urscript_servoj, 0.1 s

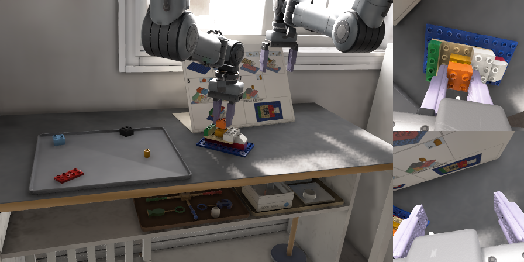R joints 9 0 0 91 0 -101 0, 486 -246 210, 0 0 -100, 0 -100 0, 94. L joints 4 1 -39 79 -20 -81 18, 345 -6 81, 0 0 -100, -66 -75 0, 30. Torso joints 680. Base. Camera -666 417 486, 88 -30 -38, -30 -95 6
servoj([0.1595, 0.0009, -0.0019, 1.5956, 0.0045, -1.7545, -0.0028]) # right
rq_move(0) # right
servoj([0.0736, 0.0156, -0.6886, 1.3728, -0.3474, -1.4063, 0.3075]) # left
rq_move(173) # left
set_torso([0.680])
set_base([0.000, 0.000, 0.0000])

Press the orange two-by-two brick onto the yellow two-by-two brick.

servoj([0.0741, 0.0166, -0.6896, 1.3691, -0.3464, -1.4026, 0.3077]) # left
rq_move(255) # left
set_base([0.000, 0.000, 0.0001])
